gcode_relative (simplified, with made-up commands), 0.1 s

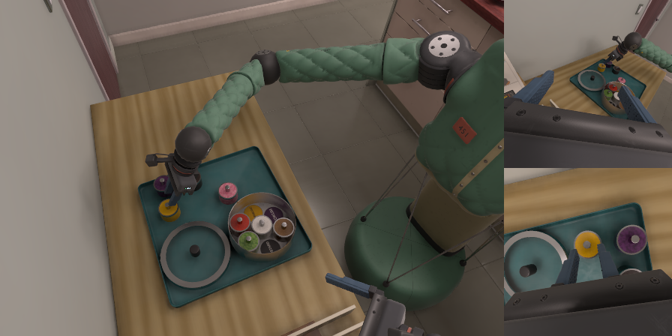R 924 -306 92, 45 -4 -89, -7 -100 0, 32. L 792 176 340, 52 -79 -33, -84 -54 -3, 110. Camera 950 249 950, -26 -51 -82, -89 46 -1

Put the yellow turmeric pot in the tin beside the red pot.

T1 G91 G1 X0.0 Y0.1 Z0.0
T2 G91 G1 X0.0 Y0.1 Z0.0
